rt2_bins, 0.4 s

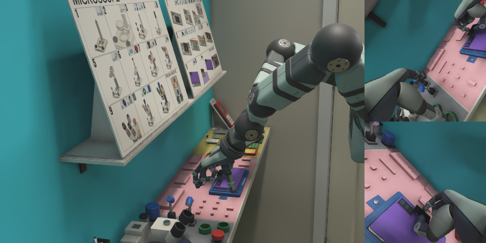R 506 40 40, -2 8 -100, 100 -2 -2, 6, tips 14 25 90, 15 51 92, 5 38 53, -8 36 46. L 465 264 104, 0 0 -100, -99 17 0, 81, tips 13 7 104, 20 -86 105, 6 -87 105, -9 -33 55. Base. Camera 210 1266 591, 31 -91 -28, -95 -31 -5

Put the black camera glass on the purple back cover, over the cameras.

0 127 150 120 131 130 128 255 128 128 128 128 128 128 128 128 128 128 128 128 128 128 128 128 128 128 0 128 128 128 128 128 128 128 128 128 128 128 128 128 128 128
